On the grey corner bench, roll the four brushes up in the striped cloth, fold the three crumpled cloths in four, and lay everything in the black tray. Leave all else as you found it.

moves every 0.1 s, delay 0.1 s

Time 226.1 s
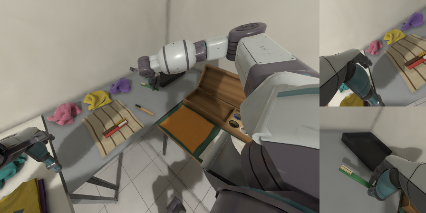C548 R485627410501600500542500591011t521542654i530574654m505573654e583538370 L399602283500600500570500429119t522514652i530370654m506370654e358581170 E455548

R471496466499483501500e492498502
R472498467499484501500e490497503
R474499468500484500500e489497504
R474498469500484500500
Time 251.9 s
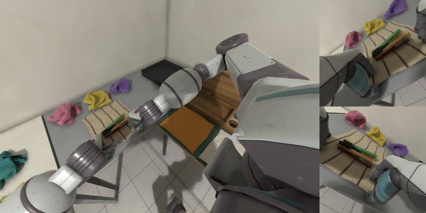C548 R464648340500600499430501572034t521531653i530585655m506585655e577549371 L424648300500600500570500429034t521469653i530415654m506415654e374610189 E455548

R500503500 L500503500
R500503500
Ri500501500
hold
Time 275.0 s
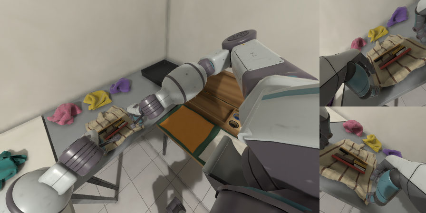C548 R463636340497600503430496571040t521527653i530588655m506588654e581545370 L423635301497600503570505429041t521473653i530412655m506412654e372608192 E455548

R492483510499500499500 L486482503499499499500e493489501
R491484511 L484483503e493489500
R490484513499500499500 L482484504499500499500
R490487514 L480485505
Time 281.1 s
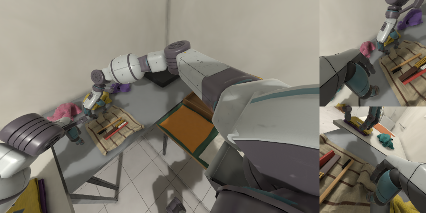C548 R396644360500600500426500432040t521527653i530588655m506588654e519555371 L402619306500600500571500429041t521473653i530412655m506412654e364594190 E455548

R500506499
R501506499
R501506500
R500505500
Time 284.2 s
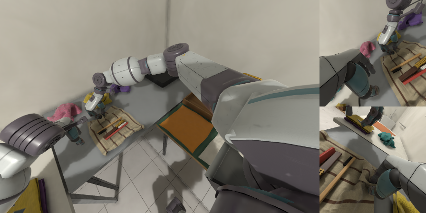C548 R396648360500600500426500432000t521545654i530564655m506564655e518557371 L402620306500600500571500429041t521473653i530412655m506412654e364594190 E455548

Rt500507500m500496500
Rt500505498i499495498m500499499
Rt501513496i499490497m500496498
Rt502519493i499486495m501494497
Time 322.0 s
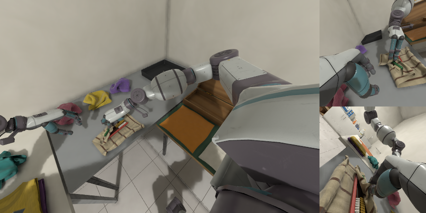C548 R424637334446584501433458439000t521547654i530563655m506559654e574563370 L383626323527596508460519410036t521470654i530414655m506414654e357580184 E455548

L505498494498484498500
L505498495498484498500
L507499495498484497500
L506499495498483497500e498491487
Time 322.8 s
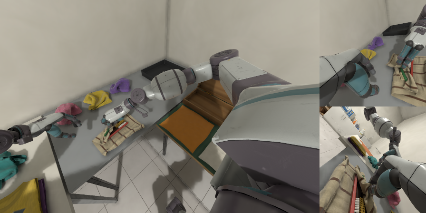C548 R424637334446584501433458439000t521547654i530563655m506559654e573563370 L388625319527595515508513401036t521470654i530414655m506414654e356575172 E455548

L507499495497484498500
L507500495498484498500
L507501495499484498500
L508502495500484498500
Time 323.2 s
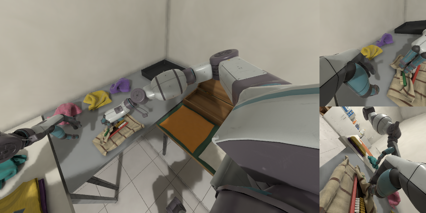C548 R424637334446584501433458439000t521547654i530563655m506559654e573563370 L390624317527595519532509406036t521470654i530414655m506414654e357577169 E455548

L510502496500483498500e504511500
L511503498500483497500
L513504499500484497500
L514505500501484498500
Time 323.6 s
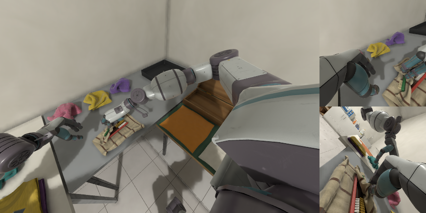C548 R424637334446584501433458439000t521547654i530563655m506559654e573563370 L394625315525594525554508416036t521470654i530414655m506414654e359583169 E455548

L515505501501484498500
L515506501500484498500
L517507502500484498500e508520520
L518508503500483498500e509521523
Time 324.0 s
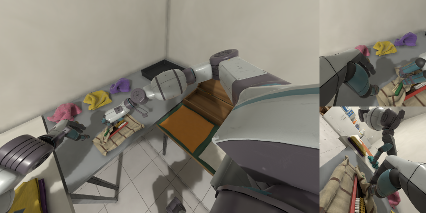C548 R424637334446584501433458439000t521547654i530563655m506559654e573563370 L400627316522592532573506432036t521470654i530414655m506414654e363591173 E455548

L519508504500483497500e511523525
L519509505500484497500e514524526
L520510505500484498500e515524528
L520510504500484498500
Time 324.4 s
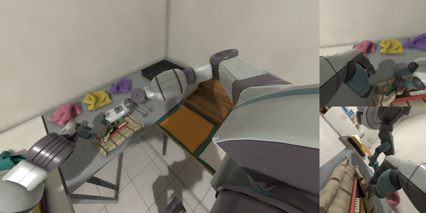C548 R424637334446584501433458439000t521547654i530563655m506559654e573562370 L407630317517591538588503452036t521470654i530414655m506414654e367601183 E455548

L518510504500486498500
L515508504500488498500
L512506503499491499500
L509504502499494500500
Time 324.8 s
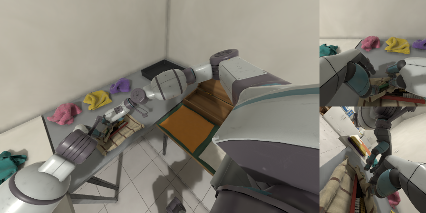C548 R424637334446584501433458439000t521547654i530563655m506559654e573562370 L414634319512590541596500471036t521470654i530414655m506414654e374610193 E455548

L505502501499497500500
hold
L500501500500500500500
hold
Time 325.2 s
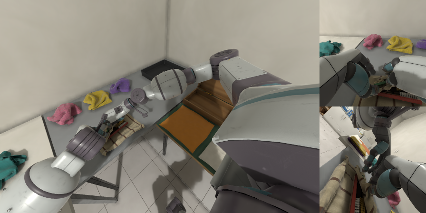C548 R424637334446584501433458439000t521547654i530563655m506559654e573562370 L416635319510591541597500477036t521470654i530414655m506414654e377613197 E455548

hold
hold
L499500501
L499501503
L499501504499501500500
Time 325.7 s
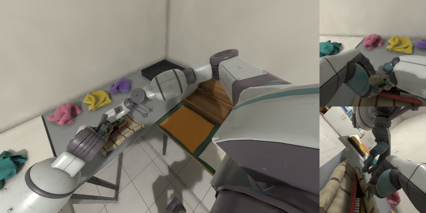C548 R424637334446584501433458439000t521547654i530563655m506559654e573563370 L416635320510590541597500477036t521470654i530414655m506414654e377613196 E455548

L499502505498502500500
L498502505
L498503505499501501500e498496505
L499503505498501501500
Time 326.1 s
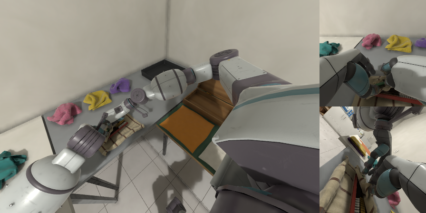C548 R424637334446584501433458439000t521547654i530563655m506559654e573563370 L416636321511591540597499475036t521470654i530414655m506414654e377613198 E455548

L500503505498502501500
L500503504
L499503503499502500500
L499503502
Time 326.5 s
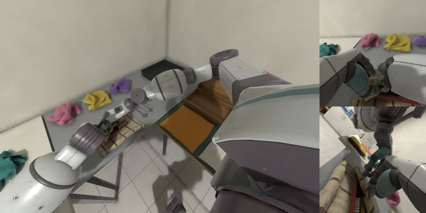C548 R424637334446584501433458439000t521547654i530563655m506559654e573562370 L415637323510592537596500473036t521470654i530414655m506414654e376611200 E455548

L500504502499501500500
L501505502499500500500
L500504503499500501500
L500504502499500501500
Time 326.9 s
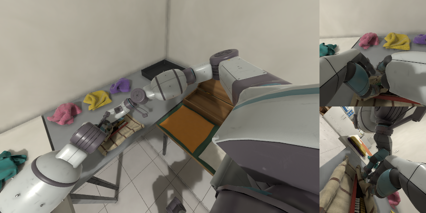C548 R424637334446584501433458439000t521547654i530563655m506559654e574563370 L415639324511593536596500472036t521470654i530414655m506414654e377612201 E455548

L500505502499500500500
L500506502499500500500
L500505502499500500500
L500504501
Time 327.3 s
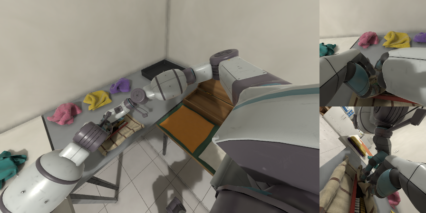C548 R424637334446584501433458439000t521547654i530563655m506559654e573563370 L415641325510593534596500472036t521470654i530414655m506414654e377612202 E455548

L501504500499500500500
L501503500
L500502501
hold
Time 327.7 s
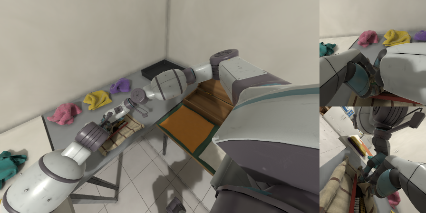C548 R424637334446584501433458439000t521547654i530563655m506559654e573563370 L416643325510594533596500472036t521470654i530414655m506414654e378613202 E455548

hold
Lm500499500
hold
Lt500497500i500502500m500501500
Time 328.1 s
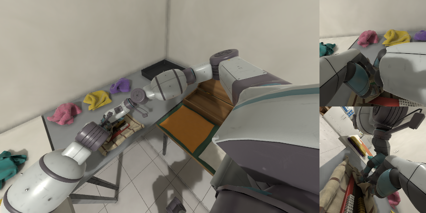C548 R424637334446584501433458439000t521547654i530563655m506559654e573563370 L415643325510594533596500472036t521470654i530414655m506414654e378613202 E455548

Lt500494500i500505500m500505500
Lt500494500i500505500
Lt500494500i500506500m500505500
Lt500495500i500506500m500505500
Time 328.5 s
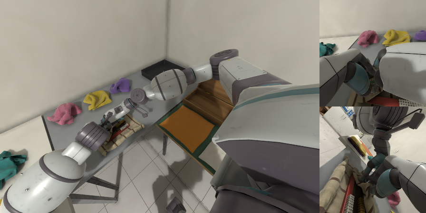C548 R424637334446584501433458439000t521547654i530563655m506559654e573563370 L416643326510594533596500472025t521464654i530420655m506419654e378613202 E455548

Lt500494500i500506500m500505500
Lt500494500i500506500m499500500
Lt500499499i500506500m500499500
Lt500493498i500504499m500503499
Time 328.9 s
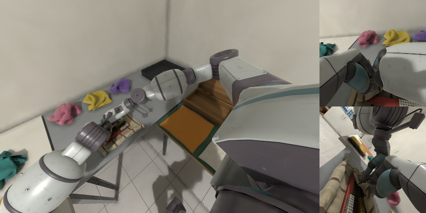C548 R424637334446584501433458439000t521547654i530563655m506559654e573563370 L416643326510594533596500472019t521462654i530426655m505420655e378613202 E455548

Lt501489497i499506498m501506499
Lt501485496i499506497m500507498
hold
L500501500
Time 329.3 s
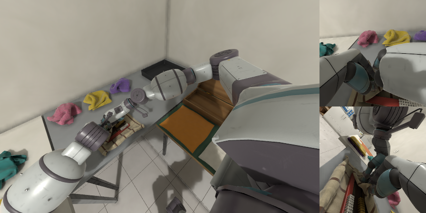C548 R424637334446584501433458439000t521547654i530563655m506559654e573563370 L416643326510594533596500472013t522459653i529429654m505421655e378613202 E455548

hold
hold
hold
L500500498
L499500496
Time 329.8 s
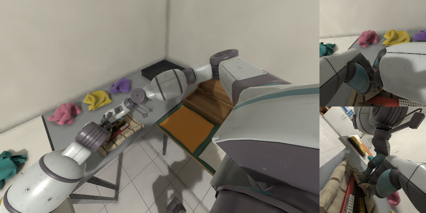C548 R424637334446584501433458439000t521547654i530563655m506559654e573563370 L416643325510594533596500472013t522458653i529429654m505421655e378613202 E455548

L499499496
L498499496
L498499496e497496498
L498499496
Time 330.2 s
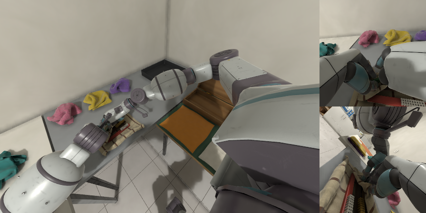C548 R424637334446584501433458439000t521547654i530563655m506559654e573563370 L415643324510594533596500472013t522458653i529429654m505421655e377613201 E455548

L499499496
L499499495
L499499495
L499499496
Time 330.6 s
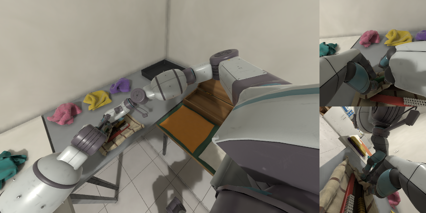C548 R424637334446584501433458439000t521547654i530563655m506559654e574563370 L414642322510594533596500472013t523458653i529429654m505421655e376612199 E455548

L499499496
L499498496
L499499495500499501500
L498499495t500493498
